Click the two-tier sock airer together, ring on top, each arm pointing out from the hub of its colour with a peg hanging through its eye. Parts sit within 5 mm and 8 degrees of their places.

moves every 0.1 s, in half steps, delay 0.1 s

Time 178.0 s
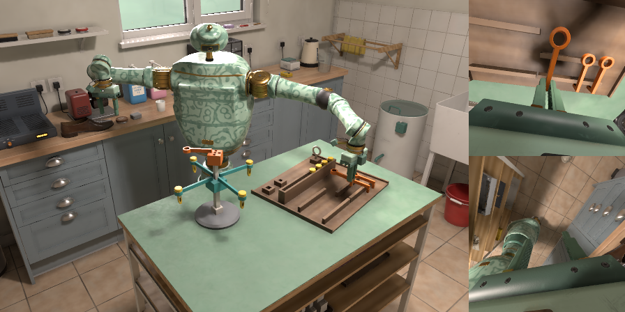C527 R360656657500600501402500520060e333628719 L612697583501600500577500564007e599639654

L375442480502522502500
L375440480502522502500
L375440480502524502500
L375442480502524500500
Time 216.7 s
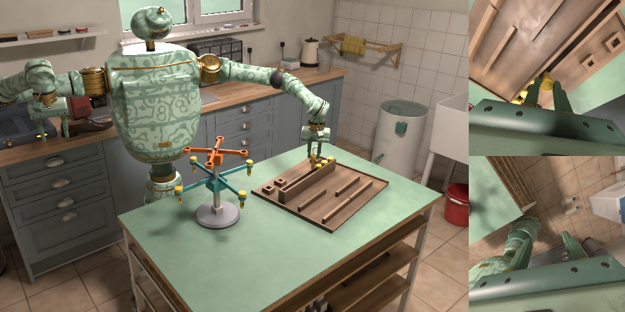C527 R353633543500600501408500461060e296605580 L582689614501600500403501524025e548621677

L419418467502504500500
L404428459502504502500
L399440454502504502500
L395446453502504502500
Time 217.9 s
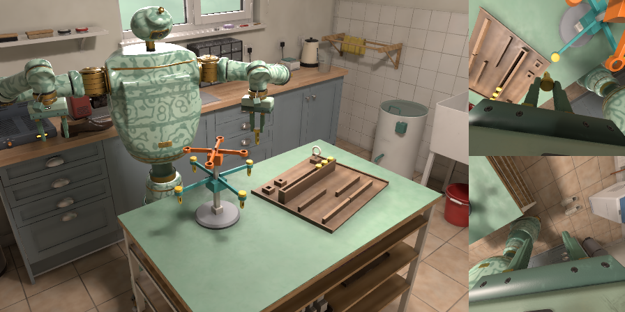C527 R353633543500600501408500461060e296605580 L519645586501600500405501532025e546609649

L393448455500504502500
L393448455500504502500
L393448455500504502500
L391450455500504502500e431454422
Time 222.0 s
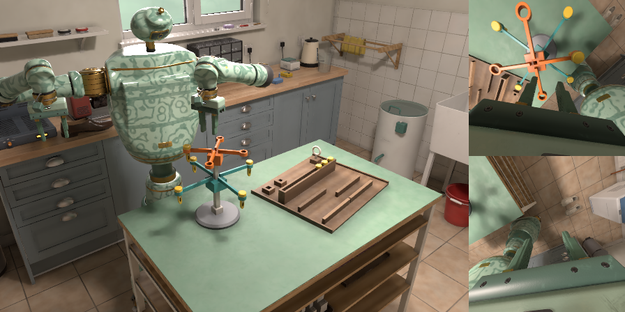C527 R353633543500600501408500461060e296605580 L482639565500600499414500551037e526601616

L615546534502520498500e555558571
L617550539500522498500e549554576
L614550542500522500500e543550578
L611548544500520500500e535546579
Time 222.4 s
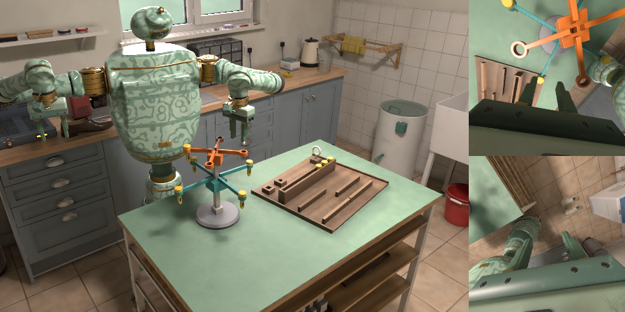C527 R352633543500600501408500461060e296605580 L507649573500600500424500565037e539613632

L611548548500520498500e526544579
L610550552500520498500
L609550554500520498500
L608550558500520498500
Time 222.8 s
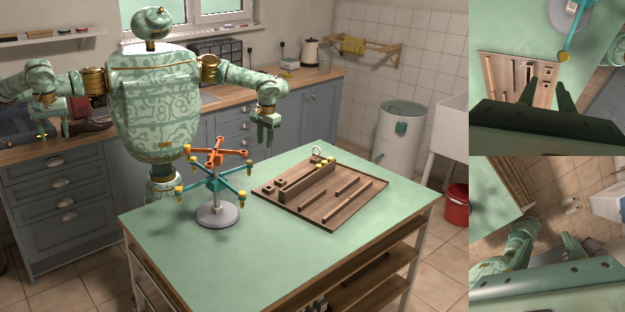C527 R353633543500600501408500461060e296605580 L532660584500600500435500576037e545623650

L604548559500520500500
L602546560500520500500
L603548563500522498500
L601548566498522498500e499512555
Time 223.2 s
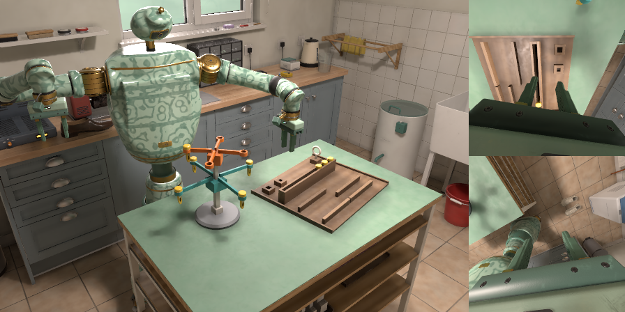C527 R353633543500600501408500461060e296605580 L555670597499600501448499585037e547628666

L600548568498520498500e498508551
L599548572500520498500
L595550571500520498500
L585560563498518498500
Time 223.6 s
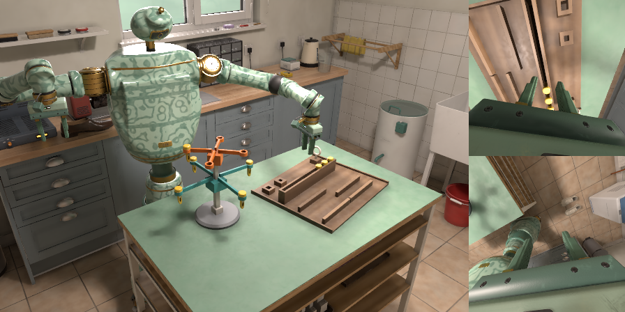C527 R353633543500600501408500461060e296605580 L577681613500600501462499593037e547629677

L570568554500516498500
L544566536500510498500
L519556514
L505538503
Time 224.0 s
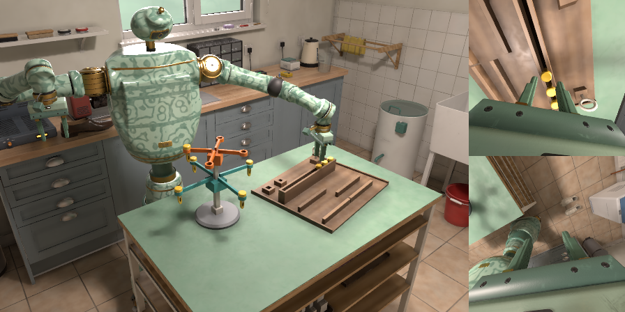C527 R353633543500600501408500461060e296605580 L591695623500600501472499596037e546632679

L498520500
L498510500
L498506500
hold
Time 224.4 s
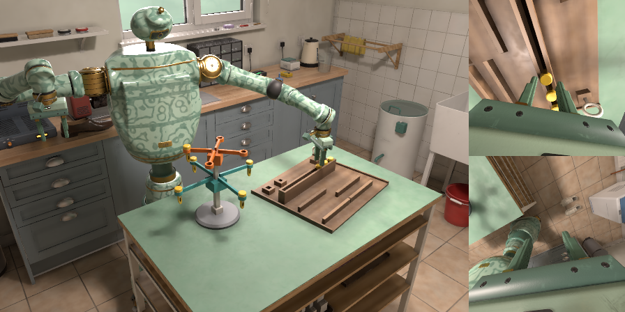C527 R353633543500600501408500461060e296605580 L591699623501600501472499596037e545635678

L498502500
hold
hold
hold
L500506498
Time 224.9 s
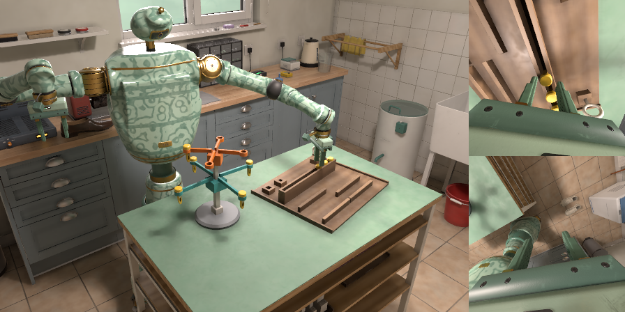C527 R353633543500600501408500461060e296605580 L591700623501600501472499596037e545635678

L500514498
L498520498
L498522498
L500514500
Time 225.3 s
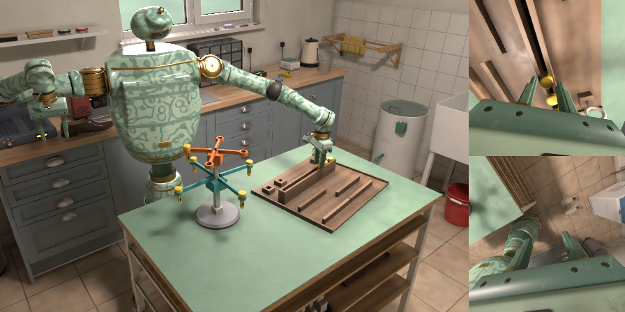C527 R353633543500600501408500461060e296605580 L591703622501600501472499596037e544637677

L500504500498500500463
hold
hold
hold
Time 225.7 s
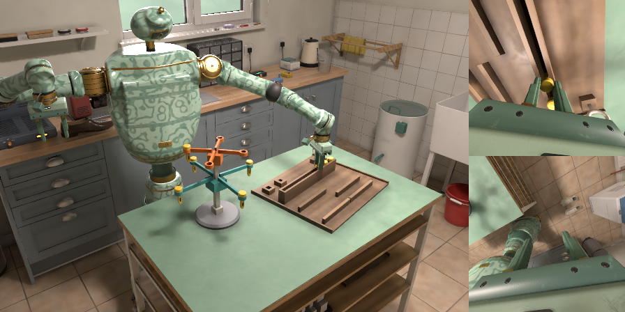C527 R353633543500600501408500461060e296605580 L591705622501600500472500596025e544638676

L500496500
L500484502
L500468502
L500448500
L500434498
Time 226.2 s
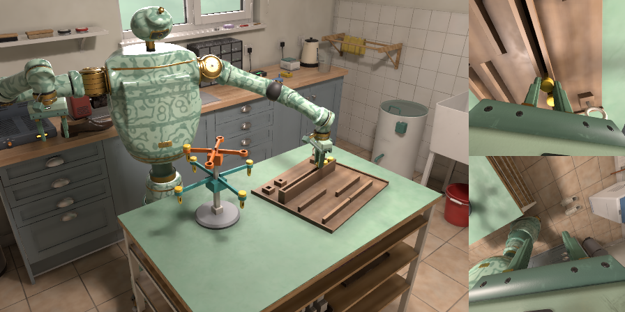C527 R353633543500600501408500461060e296605580 L591702622501600500472500596025e545636677

L497430495
L491428486502502502500
L475432454
L457440422500504500500
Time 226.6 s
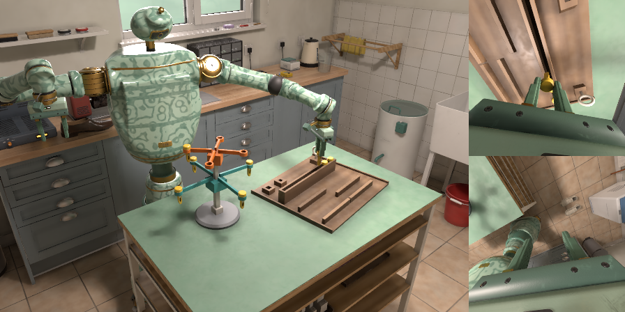C527 R353633543500600501408500461060e296605580 L590686621501600500472500596025e546630678

L445448403500504500500
L438452395500504500500
L434452396500504500500
L429452401500504500500
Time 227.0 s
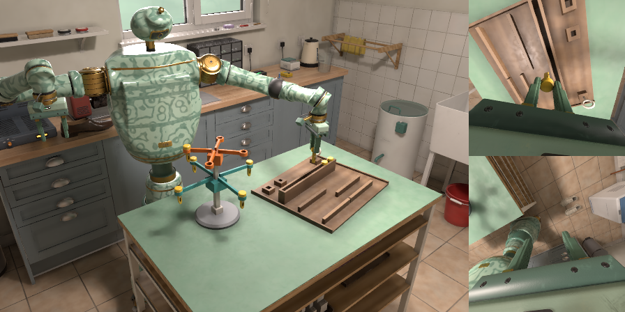C527 R353633543500600501408500461060e296605580 L579674601501600500475500597025e546631664

L424452406500504502500
L421452408500504502500
L417452411500504500500
L412452414500504500500
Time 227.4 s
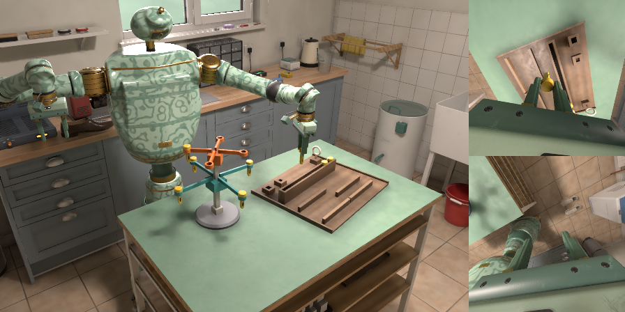C527 R353633543500600501408500461060e296605580 L562663579500600501477500597025e543628646

L410452422498504500500
L407450425498504500500
L403450428
L400452432500504502500
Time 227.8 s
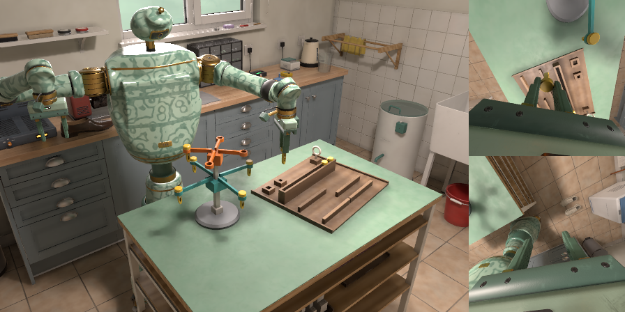C527 R353633543500600501408500461060e296605580 L545654563501600500480500598025e536620629

L395452437
L393452443500504500500
L391452446498504500500
L390452450498504500500
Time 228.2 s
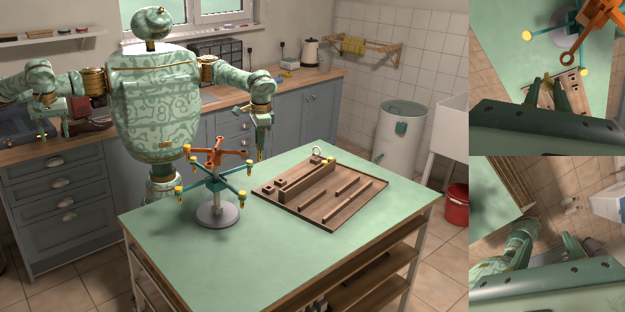C527 R353633543500600501408500461060e296605580 L519642546501600501483499599025e524611614

L387452456500504500500
L388456460500504502500
L397464466
L413474476498502500500
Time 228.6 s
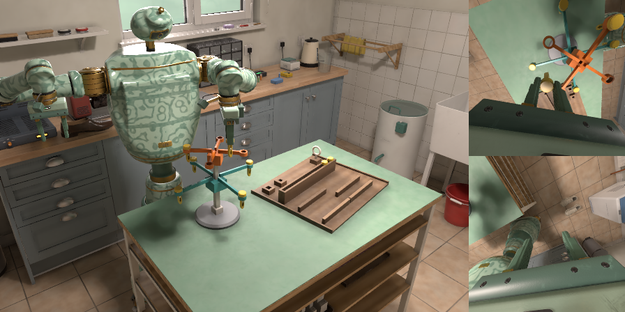C527 R353633543500600501408500461060e296605580 L494632536500600501486499599025e507601602

L442496486
L471518492
L491522496
L500516500
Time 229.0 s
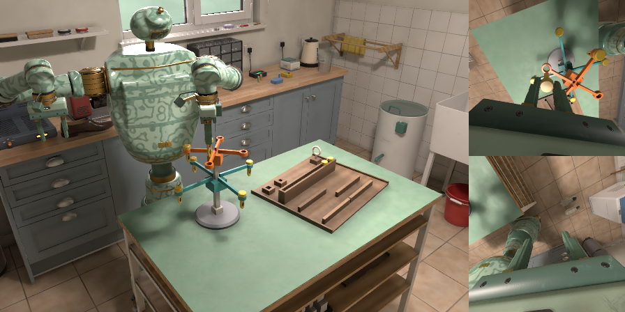C527 R352633543500600501408500461060e296605580 L481631531501600500486500599025e497599598

L500510502500502500500
L500506502
hold
hold
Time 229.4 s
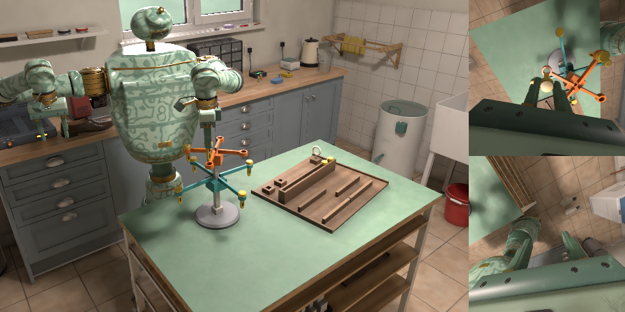C527 R352633543500600501408500461060e296605580 L480634531501600500487500599025e497601598

hold
hold
L500506502
L500512502
L500516500
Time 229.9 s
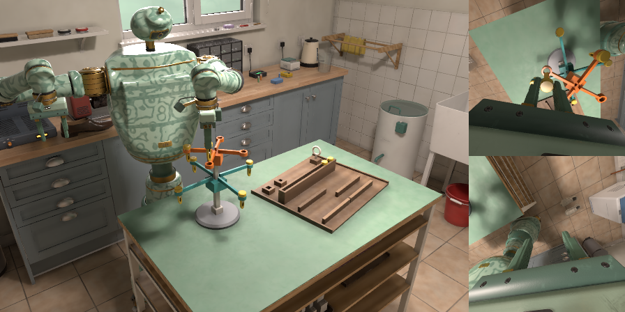C527 R352633543500600501408500461060e296605580 L480634531501600500487500599025e498601598

L500520500
L500534502
L500546502
L500544500
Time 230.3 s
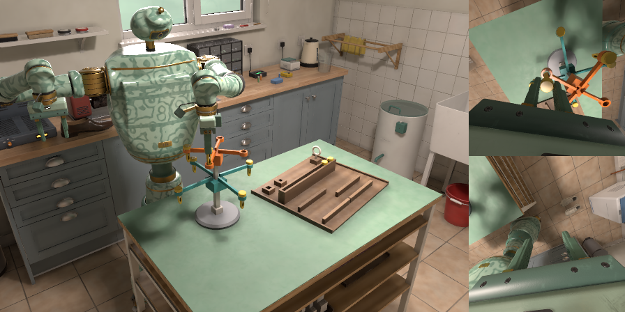C527 R352633543500600501408500461060e296605580 L480640531501600500487500599025e499605598

L500538500
L500528502
L502516502500500500512
hold
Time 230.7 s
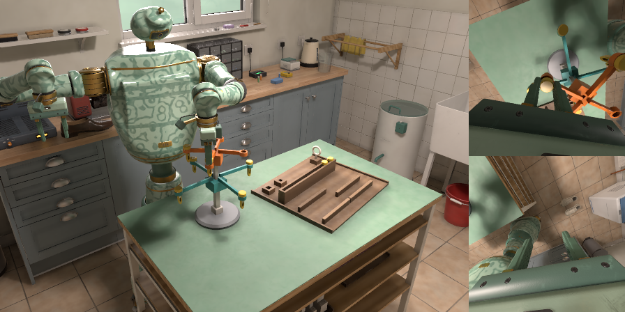C527 R353633543500600501408500461060e296605580 L480649531501600500487500599025e500611598

hold
hold
L500496500
L500484502
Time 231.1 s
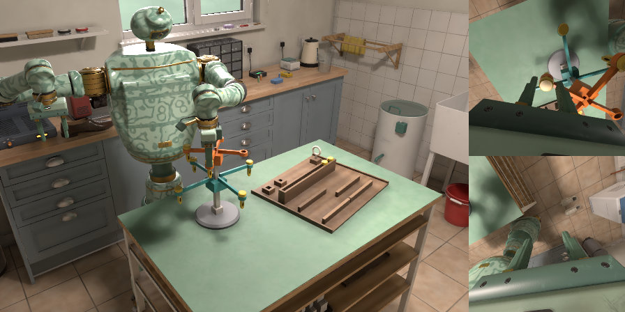C527 R352633543500600501408500461060e296605580 L480650531501600500487500599037e500611598

L501468504
L519452516
L540446533500498500500
L568468555500496500500
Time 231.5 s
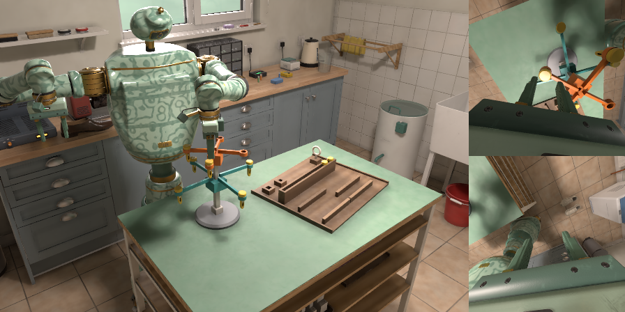C527 R352633543500600501408500461060e296605580 L483642534501600500487500599037e502607599

L591494574
L601514585502496502500
L601524585e593530583
L601530585502496500500e580532584
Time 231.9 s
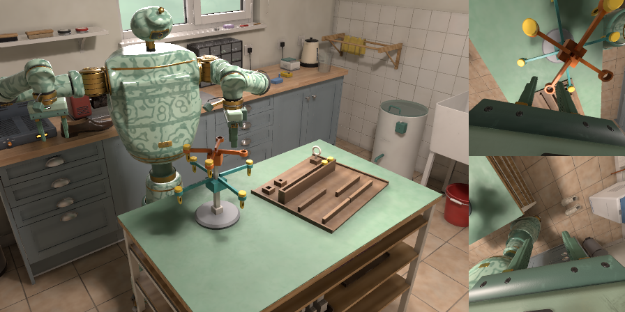C527 R353633543500600501408500461060e296605580 L503641550500600499484501599037e523608612

L601532585e571530591
L599530584502496500500e560528592
L600530586502496500500
L602532587502496500500
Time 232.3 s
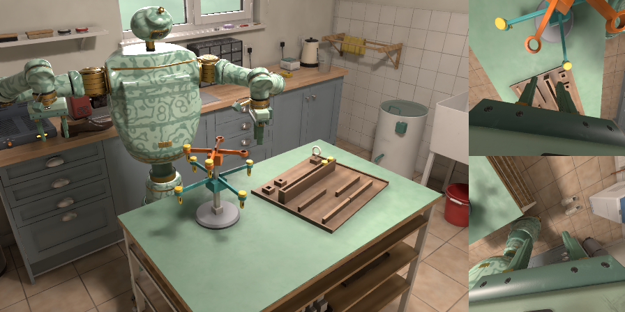C527 R353633543500600501408500461060e296605580 L524648568500600499482501598037e539615632

L603532585
L599532582502496498500
L599530584
L601532585500496500500
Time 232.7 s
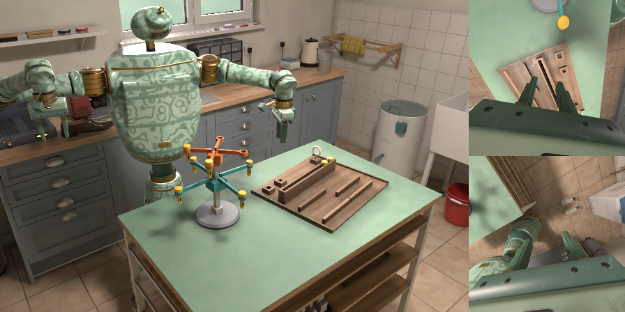C527 R353633543500600501408500461060e296605580 L547655587500600500479500598037e547619653

L599534584500496500500
L597536584500496500500
L595540581500496500500
L596546579500496498500
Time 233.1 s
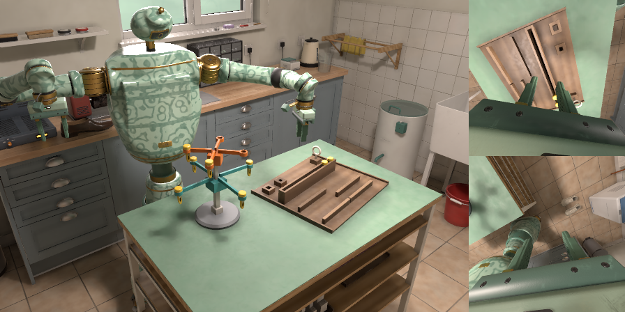C527 R353633543500600501408500461060e296605580 L569663606500600500476500597037e549620672

L592552577500496498500
L589564574500496498500
L582574568
L568586557500498498500
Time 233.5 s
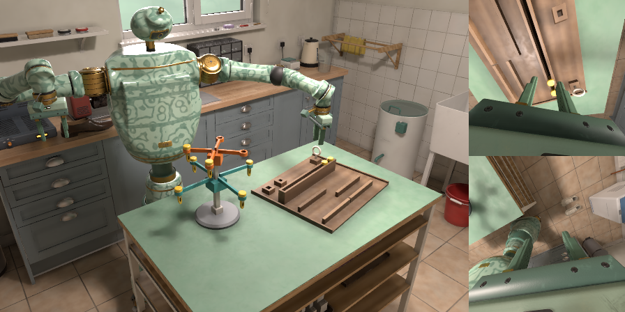C527 R353633543500600501408500461060e296605580 L589676622500600500474500596037e548620681

L552594544
L529584527
L510564510498498498500
L502540500
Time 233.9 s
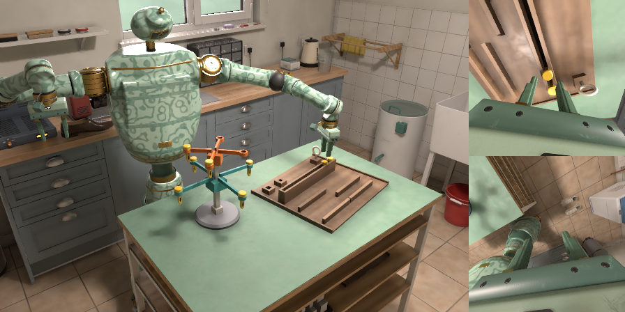C527 R353633543500600501408500461060e296605580 L599694631500600501473499596037e547625680

L498522498
L498510498500500500500
L498506500
hold
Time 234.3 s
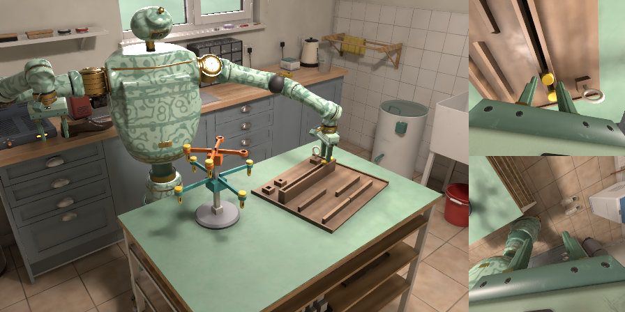C527 R353633543500600501408500461060e296605580 L599699631500600500472500596037e547628678

L498502500
hold
hold
hold
L500508502
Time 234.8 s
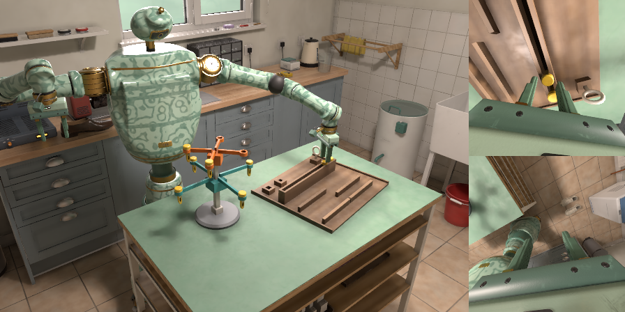C527 R353633543500600501408500461060e296605580 L599699631500600500472500596037e547628678

L500516502
L498522502
L498522502
L500514500
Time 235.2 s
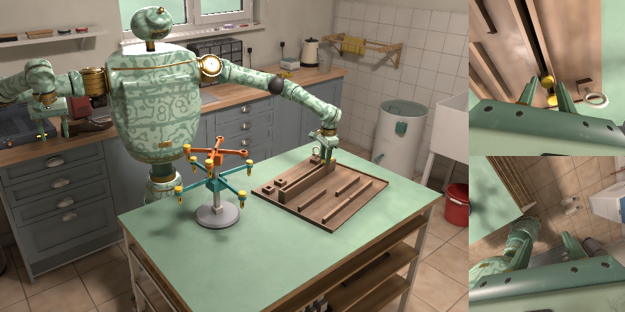C527 R353633543500600501408500461060e296605580 L599703631500600500472500596037e547630677

L500506500500500498463
hold
hold
hold
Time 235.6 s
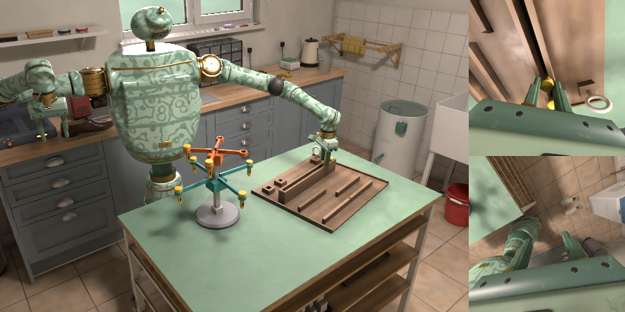C527 R353633543500600501408500461060e296605580 L599705631501600500472500596025e546631677

L500496500
L500482500
L500466500
L500448500
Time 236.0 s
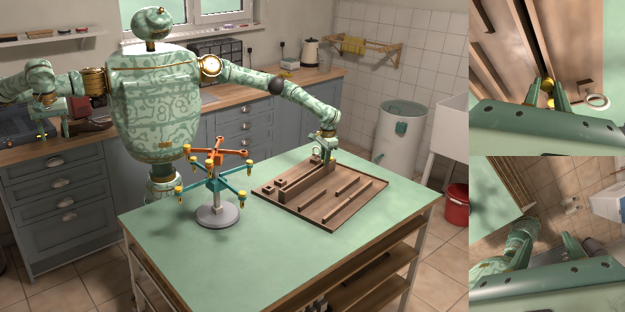C527 R353633543500600501408500461060e296605580 L599702631501600501473500596025e546630678

L498432500500500502500
L496422499
L485418493
L457412481500502502500
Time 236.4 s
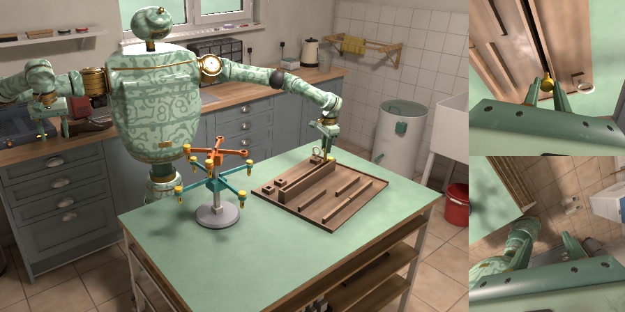C527 R353633543500600501408500461060e296605580 L598687630501600500472500596025e548624681

L427410468500504502500
L402420459
L389434452502504502500
L386442449502506502500
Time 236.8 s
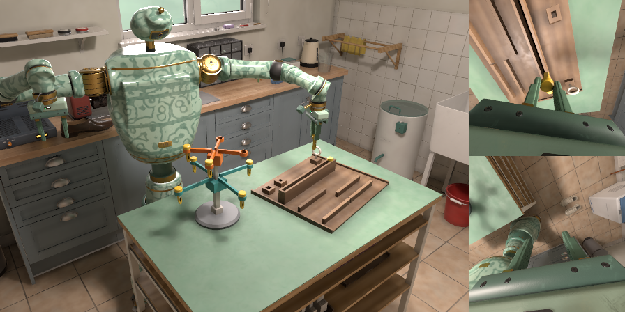C527 R352633543500600501408500461060e296605580 L581669623502600500474500597025e548616687

L386448449
L384450449499504504500
L382450449499506504500
L382448447502506502500
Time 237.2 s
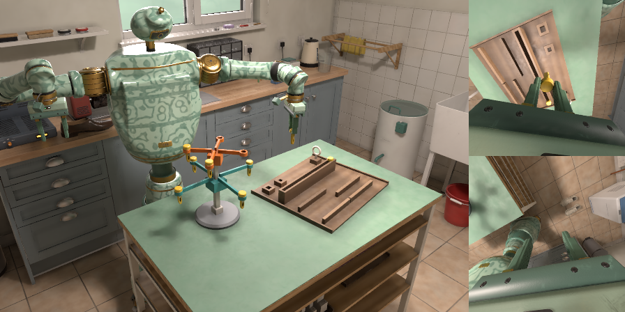C527 R353633543500600501408500461060e296605580 L555657612501600500478500598025e548616683

L384448447502504502500
L382448447500504502500
L382448449500506502500e498462414
L380446448500506502500e492442410
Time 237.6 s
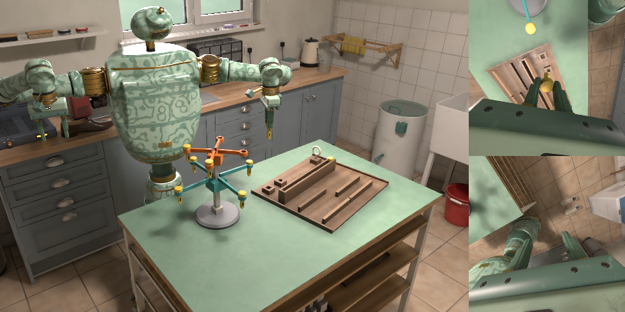C527 R353633543500600501408500461060e296605580 L530646600501600500481500598025e549616668

L382446451500504500500e483434406
L382448451500504500500
Re500502500 L384448449500504502500e461438402
L393456455500504502500e457440415
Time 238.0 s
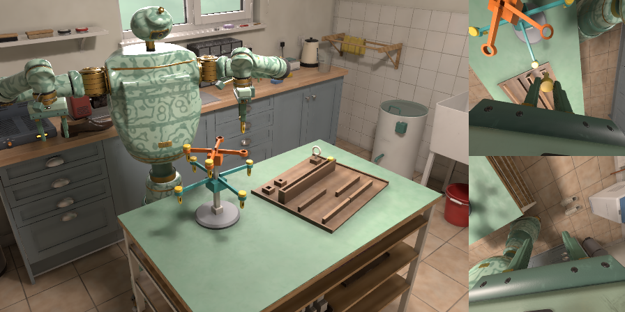C527 R353633543500600501408500461060e296605580 L505635589502600500485500599025e545603647

L408466462500504502500e456460425
L436492474e471488451
L466516487500502502500
L487522493
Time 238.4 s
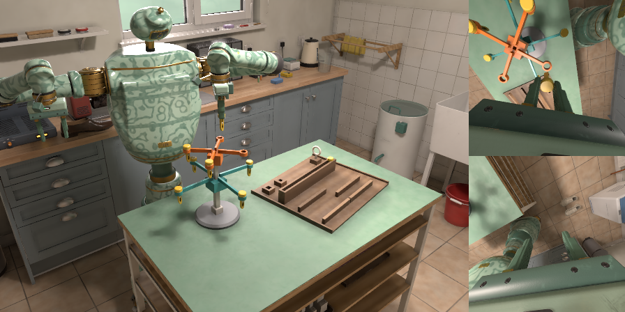C527 R352633543500600501408500461060e296605580 L488630582501600500487500599025e537594631

L498516500
L500510500
L498504500
L500502502
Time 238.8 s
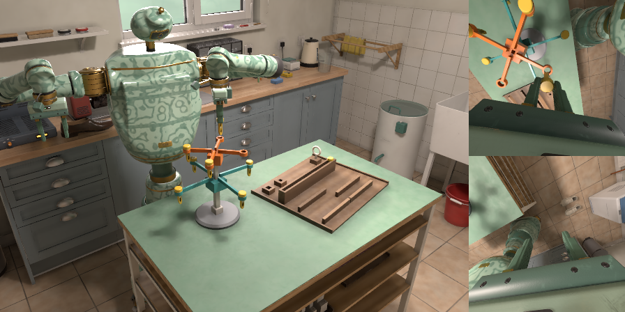C527 R353633543500600501408500461060e296605580 L487634581501600500487500599025e537597630

L500502502
hold
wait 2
L500504502
L498510502
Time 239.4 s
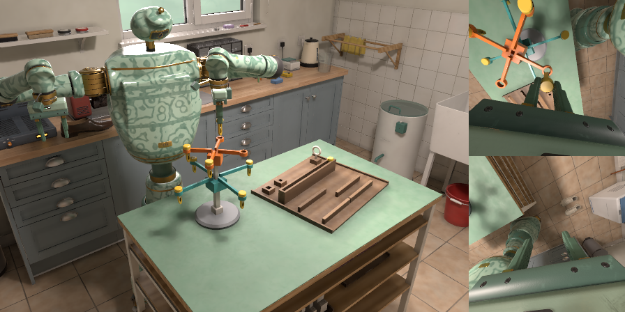C527 R352633543500600501408500461060e296605580 L487634581501600500487500599025e537597630

L498516502
L500522502
L500534502
L500546502
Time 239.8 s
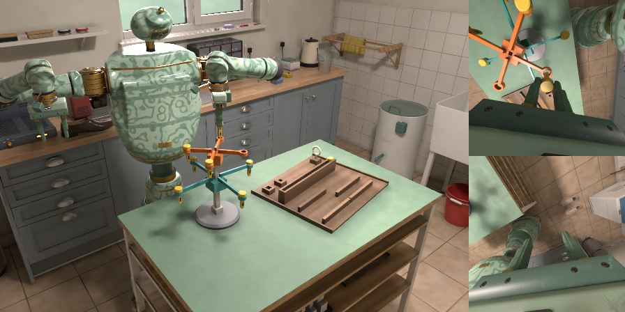C527 R353633543500600501408500461060e296605580 L487638582501600500487500599025e537599630

L500546500
L500540500
L500526500
L500516502500500500512
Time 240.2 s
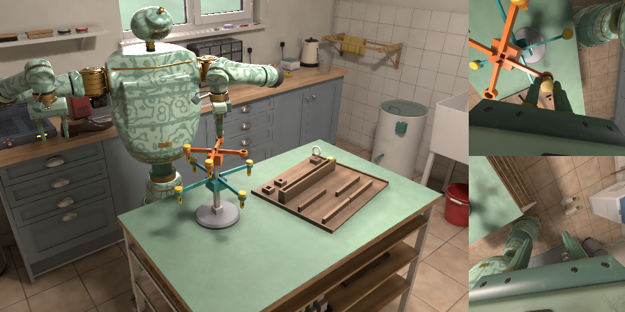C527 R353633543500600501408500461060e296605580 L487648582501600500487500599025e538606630

hold
hold
hold
L500496500
